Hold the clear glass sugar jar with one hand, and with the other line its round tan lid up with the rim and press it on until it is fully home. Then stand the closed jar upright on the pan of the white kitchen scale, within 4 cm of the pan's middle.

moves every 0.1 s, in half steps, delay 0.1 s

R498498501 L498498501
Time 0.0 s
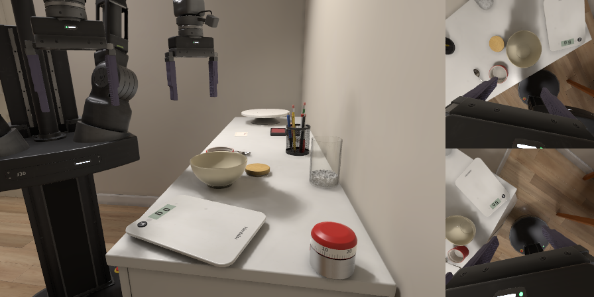C515 R432512381500600500417500445110e352427403 L480514437500600500417500445110e416427488

L509500496498498499500
L529504490495492495500
R498500501 L551510483494488491500
L572512473491484488500
L585514468486480487500
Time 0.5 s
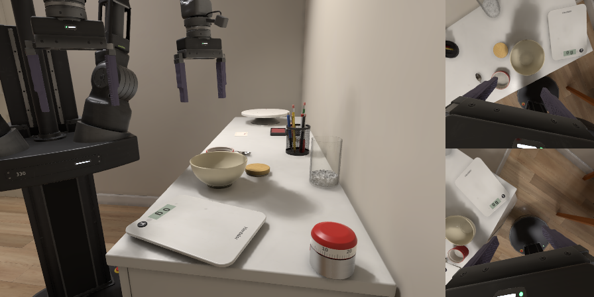C515 R432512381500600500417500445110e352427403 L489516434504600496421501439110e420427486

L593514468486478485500
L593514468486478485500
L592514466486478485500
L593516468488476485500
L593520469488474485500
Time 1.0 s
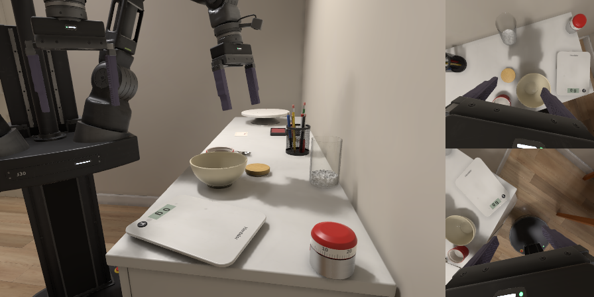C515 R432512381500600500417500445110e352427403 L515521425518597486435501424110e435428481

L591522470488472487500
L589524470490472486500
L588526473492470486500
L584528474495468487500
L578528475495468489500
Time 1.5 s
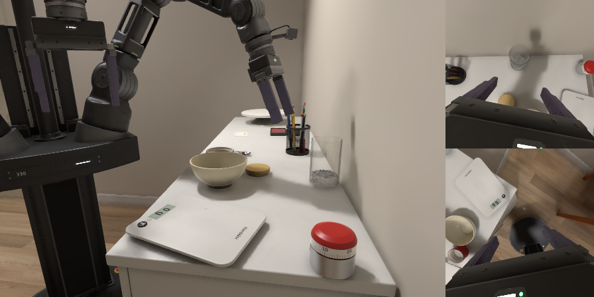C515 R432512381500600500417500445110e352427403 L540528417533593486458501409110e452434475

L571526479496470491500
L556520483496476493500
L538514488498484492500
L521504493498492494500
L506498498499496498500
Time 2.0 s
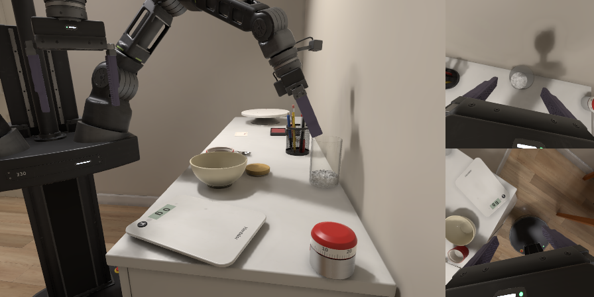C515 R432512380500600500417500445110e352427403 L556534413540591491478500402110e465442467

L498498501
hold
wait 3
L496496501
L494494502
hold
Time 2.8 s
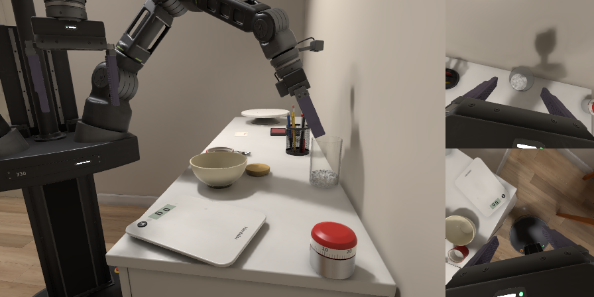C515 R432512381500600500417500445110e352427403 L557535413541591492480500402110e465442466

hold
hold
L505514497500500500492
L513532493500500500484
L520548491
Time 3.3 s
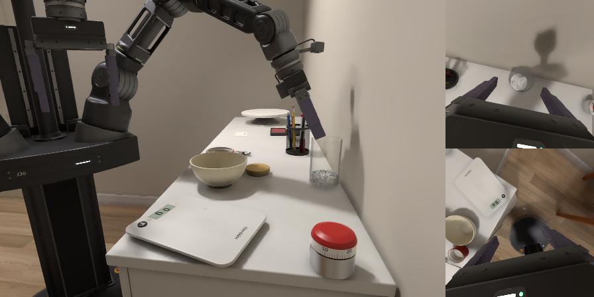C515 R432512381500600500417500445110e352427403 L557537412541591492480500402110e466443466

L525554492499500498500
L521550494
L515538496
L510528497
L508520500
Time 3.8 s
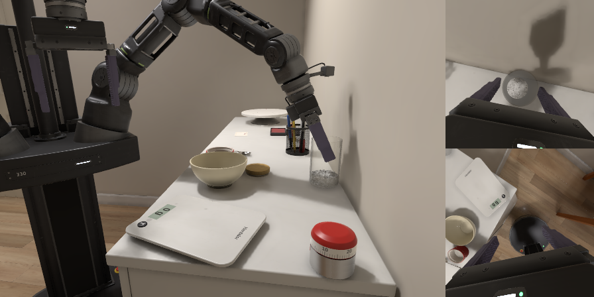C515 R432512381500600500417500445110e352427403 L563550410541591492480500402094e473450461

L504510501
hold
hold
L496496501500500500460
L498496501500500500460
L498496501500500500460
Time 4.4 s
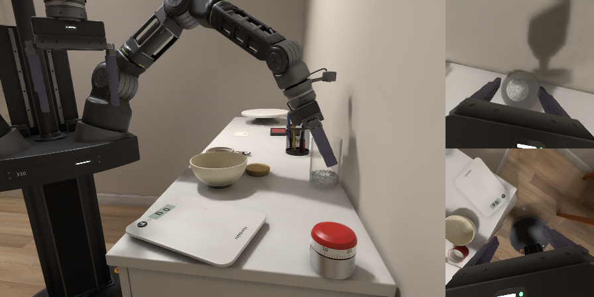C515 R432512381500600500417500445110e352427403 L564552410541591492480500402094e475452461

L498498499500500500460
L496498499500500500460
L496498501500500500460
L498498501500500500490
L498498501500500500490
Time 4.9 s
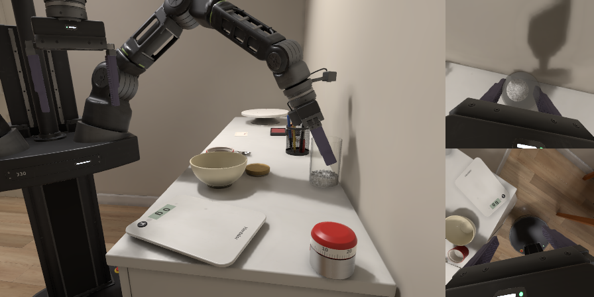C515 R432512381500600500417500445110e352427403 L564552410541591492480500402071e475452460

L498498501499500498490
hold
L498498501500500500500
hold
hold
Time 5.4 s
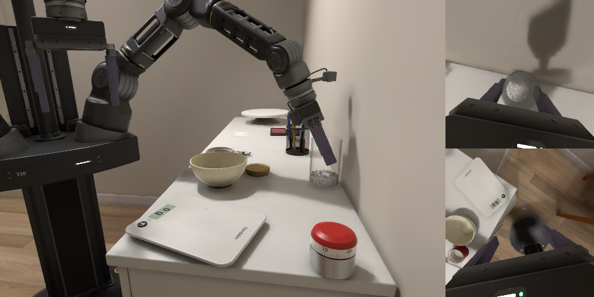C515 R432512381500600500417500445110e352427403 L564552410541591492480500402071e475452460

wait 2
R510500499497494495500 L493476498e496494509
R527502499491488490500 L485458489
R539504500488482487500 L458464467500504500500
R551506499485478481500 L430482444500506500500
R557506497482476480500 L418492432500506500500
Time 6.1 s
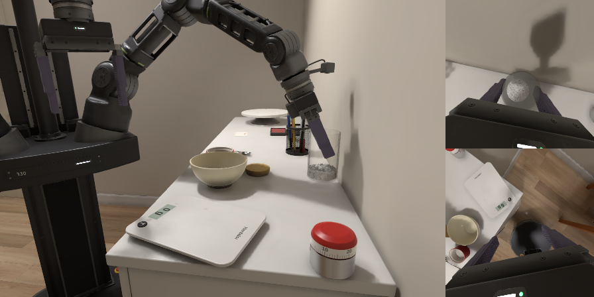C515 R438513380506600495422502438110e353427403 L560547407541591491479500402071e472449461

R559506497482476480500 L416494431500506500500
R562506498482474478500 L416498431500506500500
R560504499482474478500 L419500434500506500500
R560504499482474478500 L437510450500506500500
R560504501484474477500 L459522469
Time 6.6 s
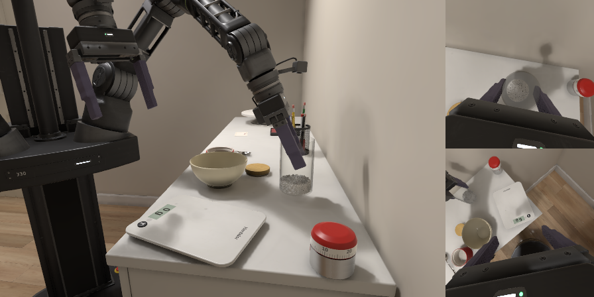C515 R455515380528595483439504421110e355428405 L538547388541591489473500404071e466444455

R558504501484476479500 L480526487
R554502500485478481500 L490518494
R539502500488484485500 L496508501
R523500500491490490500
R510498499497494495500 L499498502
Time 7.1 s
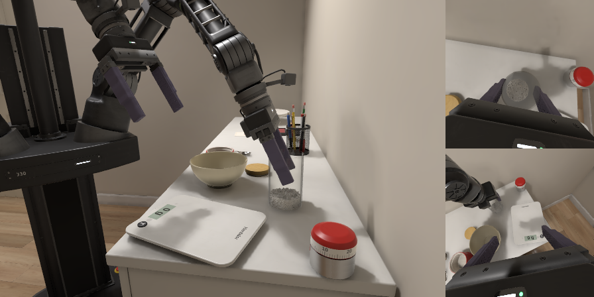C515 R470517380547585478458501409110e359429407 L533552383540591488472500404071e466445452

L498498501
R498500501499500498500
hold
R496498501
hold
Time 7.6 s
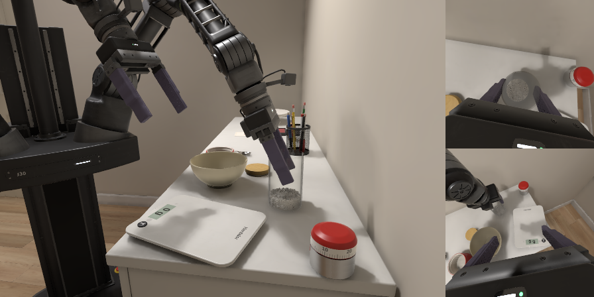C515 R472517380550584478460500408110e359429407 L533552383540591488472500404071e466445452

hold
R496496499
hold
hold
R496498501
hold
hold
L498500501500500500519
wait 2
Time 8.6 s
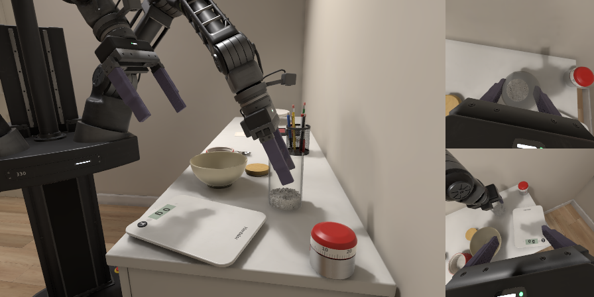C515 R471516380550584478460500408110e359429407 L533552383540591488472500404071e467445452

hold
hold
hold
hold
hold
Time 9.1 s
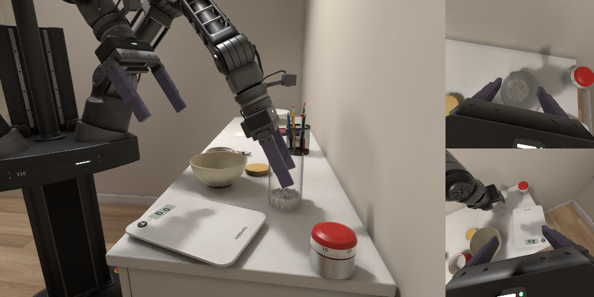C515 R471516380550584478460500408110e359429407 L533553383540591488472500404090e467446452

R502500499499498498500 L492486502500500500510
R511502501498494494500 L485466504
R523506502499490488500 L477444508501498502500
R534508504498484484500 L468426511501496502500
R542510503497480480500 L466424528502494506494
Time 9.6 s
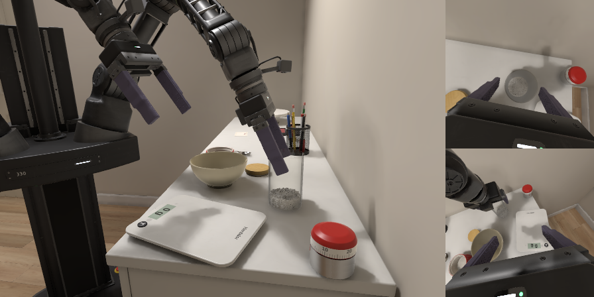C515 R475517380555581480464501407110e360429406 L531546384540591489472500404100e464442455

R545512505496478478500 L469440556501488510500
R549514506496478478500 L478466580502484514500
R555516504496478476500 L486494597502482516500
R561522505496478476500 L494514605503482518500
R569528505496480476500 L497520606503480518500
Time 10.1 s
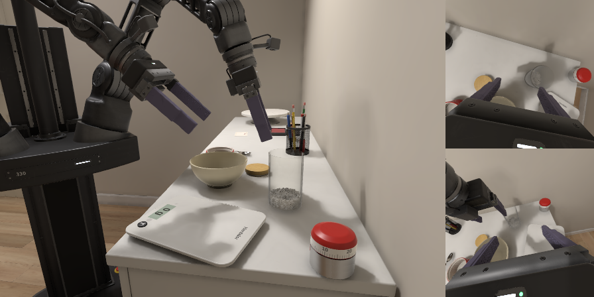C515 R490522381574567491485503401110e366433398 L524534403531595494485498401094e455435467

R574532506496480478500 L494524605504480515500
R576536505497482482500 L493532601504482515500
R571538504498486486500 L494544586502484514500
R566536506498488486500 L492562566503488512500
R552528503497490488500 L491564544502492508500
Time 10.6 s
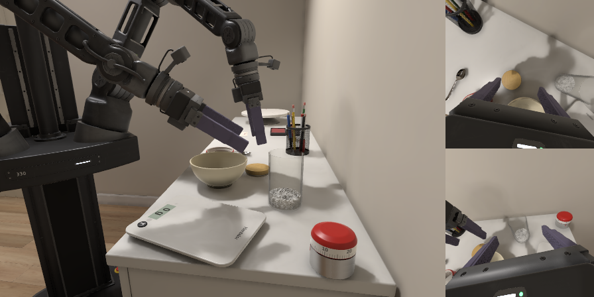C515 R511532382584554502502501400110e380448385 L523544429517598499502499400094e452434474

R535520501498494492500 L492550525501494504500
R519508503 L495528514501496502500
R507502502
L496500501
hold
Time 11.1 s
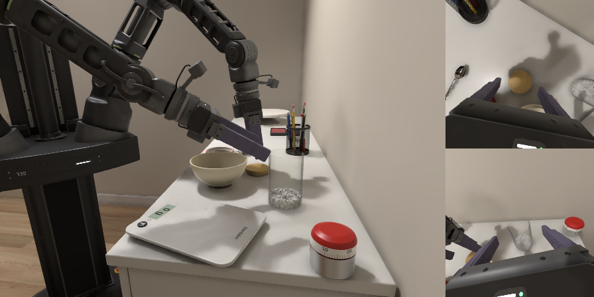C515 R518536383586550505505500400110e387457381 L522554435514599501506500400094e456436472

hold
hold
R508512500500498500492 L500506500
R523528502500498500484 L501518498
R533542502 L501528498
R540548504 L502532499e522516496
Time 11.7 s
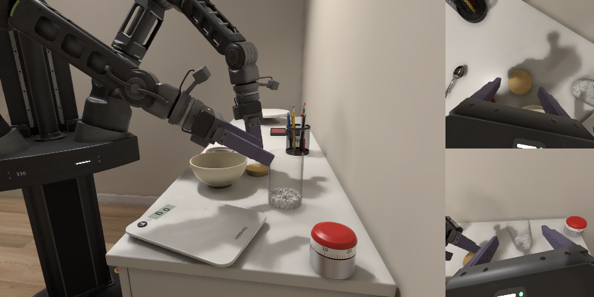C515 R521539383586551505506500400105e390461380 L522556434514599501506500400094e458437472

R542550503 L500530500
R538548504 L498524501
R530538503 L496516499
R521526501 L496512501
R515518500 L498510501
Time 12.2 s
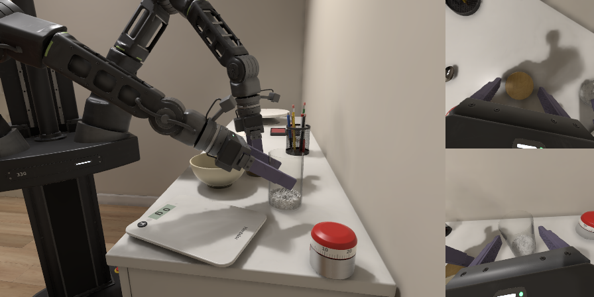C515 R532553384586551505506500400094e399477381 L523564434514599501506500400094e462440470

R513516501 L498508501
L498504501
hold
hold
R499498502499500498460 L496498501500500500460
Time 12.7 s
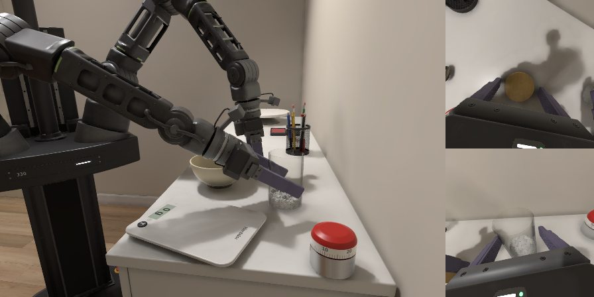C515 R535556384586550505506500400094e401483381 L523566434514599501506500400094e463441470

R498498501499500498460 L498498501500500500460
R496498501500500500460 L498498501500500500460
L498496501500500500460
R498498501500500500460 L496498501500500500460
R498498501500500500460 L498498501500500500460
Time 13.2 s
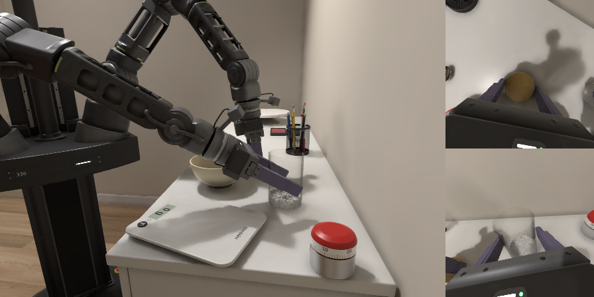C515 R535556384586550505506500400076e401483381 L523566434514599501506500400071e463441470

R498498501500500500490 L498498501500500500490
R496498501500500500490 L498498501499500498490
R496498501500500500490 L498498501499500498490
hold
hold
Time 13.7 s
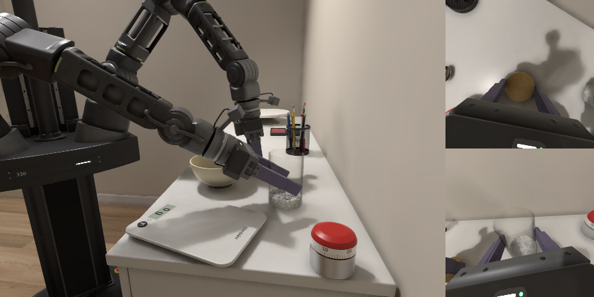C515 R535556384586550505506500400071e401483381 L523566434514599501506500400070e463441470

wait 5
R499498502
hold
hold
hold
L498478501500500500500
L498452501
L498428501
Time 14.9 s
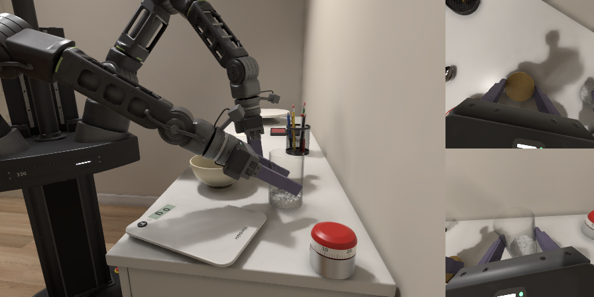C515 R535556384586550505506500400071e401483381 L523563434514599501506500400070e462440470

L498414501500498500500
L498406499
L498404494500498500500
L499410480501496502500
L503418462
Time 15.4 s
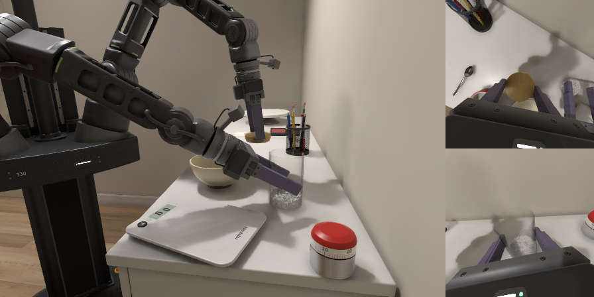C515 R535556384586550505506500400071e401483381 L523539433515599501508499400070e452434475

L509438438502498499500
L511458415500496500500
L512480404500496500500
L513494399499496498500
L513498399499496498500
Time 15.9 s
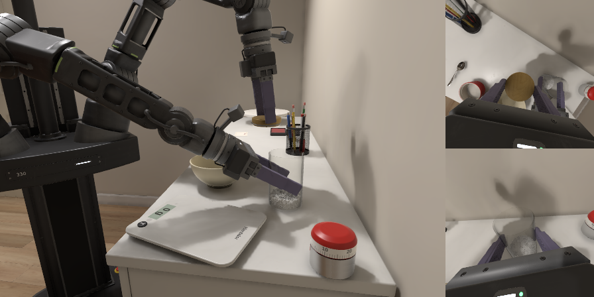C515 R535556384586550505506500400071e401483381 L526527412513599502511501401070e456436468

L513498399
L512498404499498498500
L511500415499496498500
L508506442
L503514470
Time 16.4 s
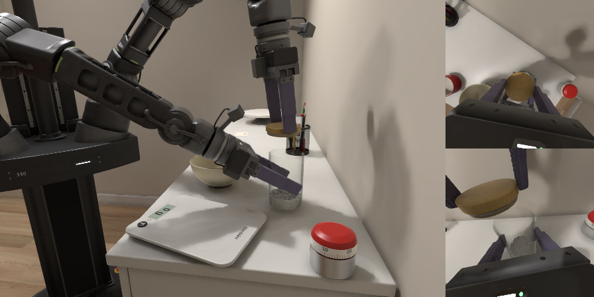C515 R535556384586550505506500400071e401483381 L530527388514599503514501401070e467446450

L499514490
L498510499
hold
hold
L498498501
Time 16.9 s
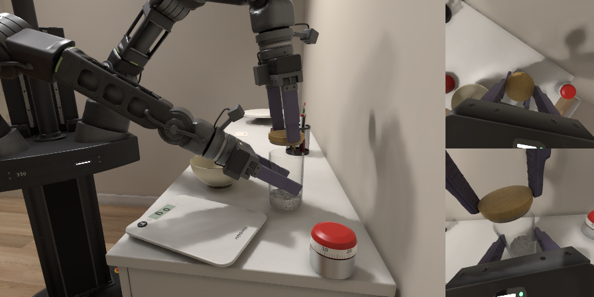C515 R535556384586550505506500400071e401483381 L531531384514599502514500401070e468449447

hold
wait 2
L498510501e509508502
L498522501
L498524501
L498516501
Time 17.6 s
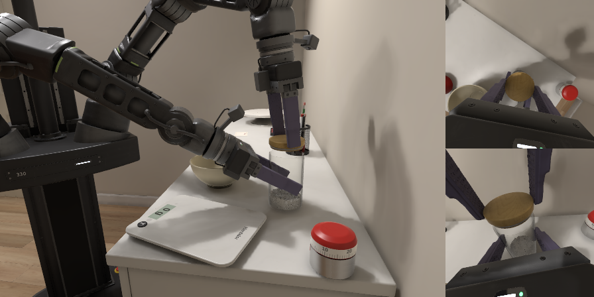C515 R535556384586550505506500400071e401483381 L531534384514599502514500401070e469450447

L498512501
L498510501
L498510501
L496508501
L496504501
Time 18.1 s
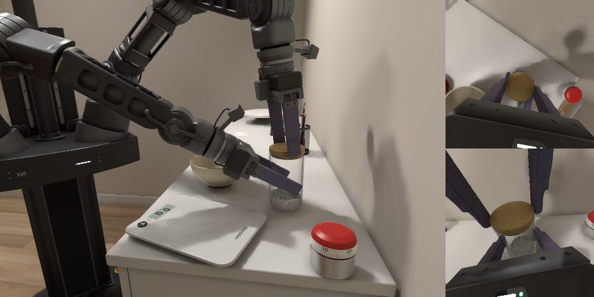C515 R535556384586550505506500400071e401483381 L531538384514599502514500401070e470451447

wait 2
L498508501
L498516501
L498522501
L498526501
L500526500
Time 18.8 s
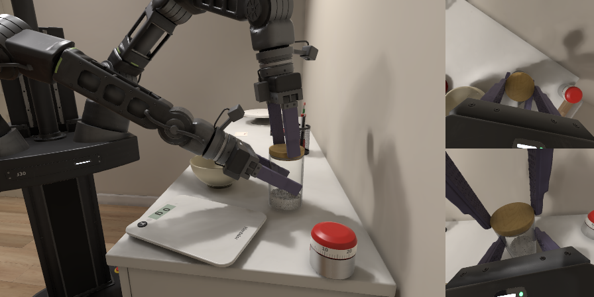C515 R535556384586550505506500400071e401483381 L531539384515599502514500401070e470451446

hold
hold
hold
L498514501
L498508501
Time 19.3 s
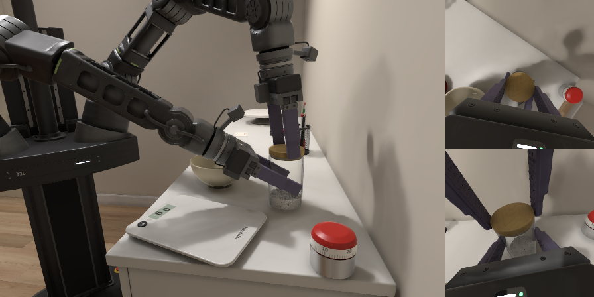C515 R535556384586550505506500400071e401484381 L531539384514599502514500401070e470451446

L498502501
L496496501
hold
hold
L496496499500500500512
hold
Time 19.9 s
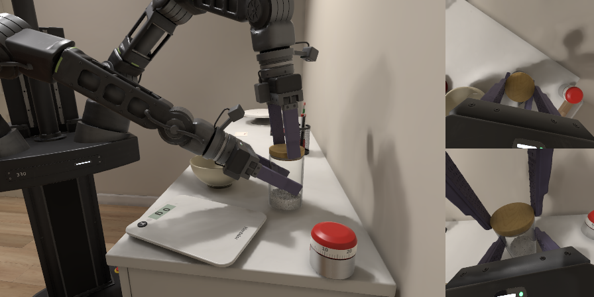C515 R535556384586550505506500400071e401483381 L531539384514599502514500401070e470451446

hold
hold
hold
hold
L497486503500500500510
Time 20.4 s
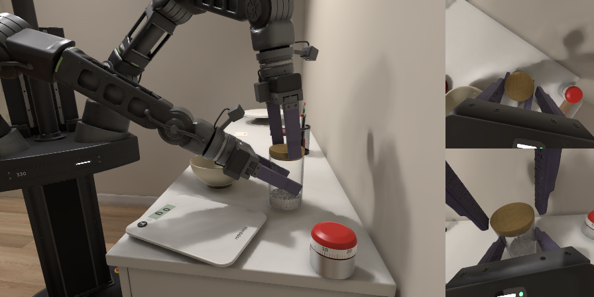C515 R535556384586550505506500400071e401483381 L531539383514599502514500401082e470451446

L495464503
L483442505498504501500
L463428510500510500500
R496486501 L440430516500518500500
R496466501 L421438521500526500500
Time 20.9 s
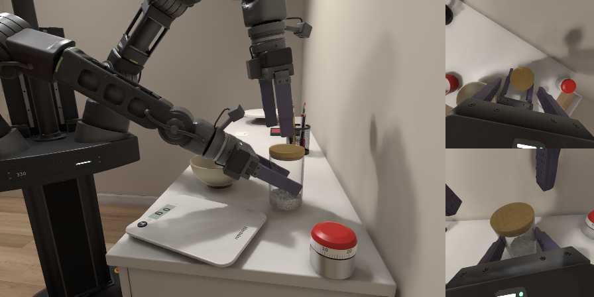C515 R535556384586550505506500400071e401483381 L526526385514599501509500400092e466446450

R480450493499502498500 L411444525500530500500
R450454476499504498500 L411448523500530500500
R425468460500504500500 L425458520502524501500
R411484451500504500500 L446470514502518501500
R408496448500506500500 L467482509501510502500
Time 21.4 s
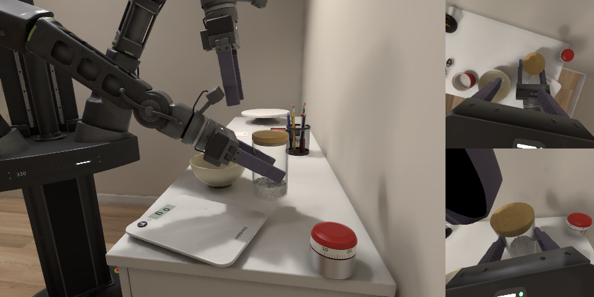C515 R524547378587550503504500400071e394469379 L505513391514599498484500401092e453434464

R406498450500506500500 L485492504
R406498450500506500500
R408498450500504500500
R423506458500504500500
R445516471
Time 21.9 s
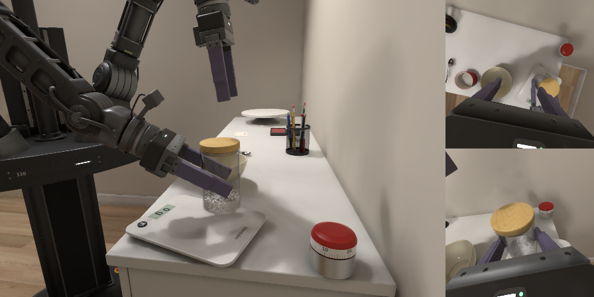C515 R501547365587550499499500400071e379456371 L502511391513599497481500402092e451433466

R469522485
R488518495
R496512501
hold
hold
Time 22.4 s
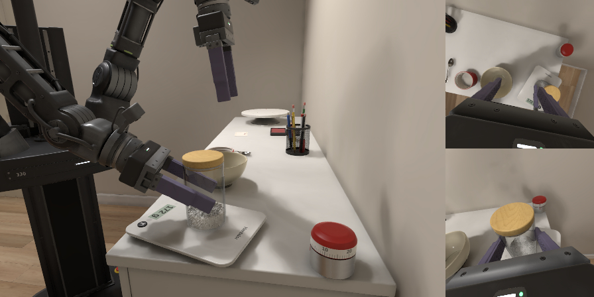C515 R494552361587550498498500400071e376456368 L503511391513599497481500402092e451433466

R498500501500500500515
hold
hold
hold
hold
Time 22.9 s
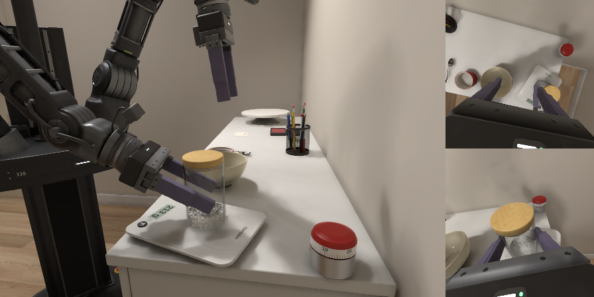C515 R494552361587550498498500400074e376456368 L502511391513599497481500402092e451433466

hold
R494496502500500500518
R478490502
R459482502
R442472501
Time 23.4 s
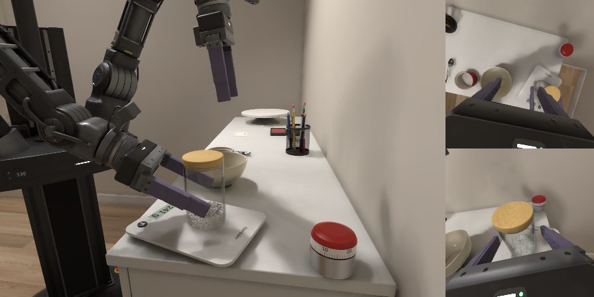C515 R492551361586550498498500400104e375455368 L503511391513599497481500402092e451433466

R430464502
R427458505
R431454506
R447462503
R466474503
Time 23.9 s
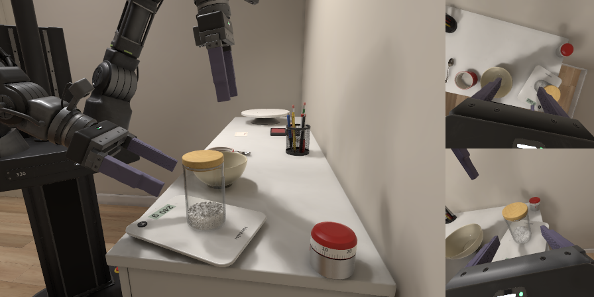C515 R473541361587550497497500400104e360444369 L502511391513599497481500402092e451433466

R482486501
hold
hold
hold
hold
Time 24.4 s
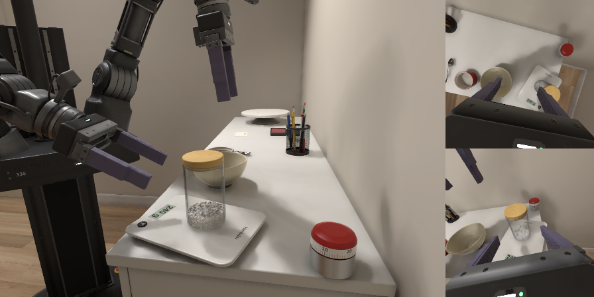C515 R470538361586550498497500400104e354441370 L502511391513599497481500402092e451433466

hold
hold
hold
hold
hold
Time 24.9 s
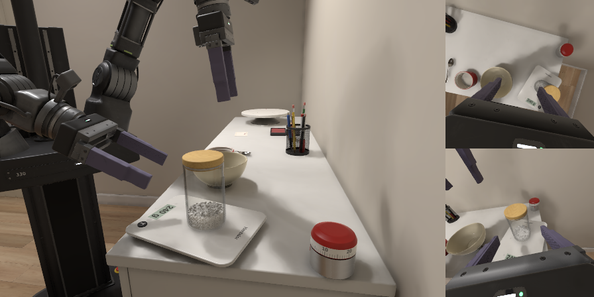C515 R470538361586550498498500400104e354441370 L502511391513599497481500402092e451433466

done
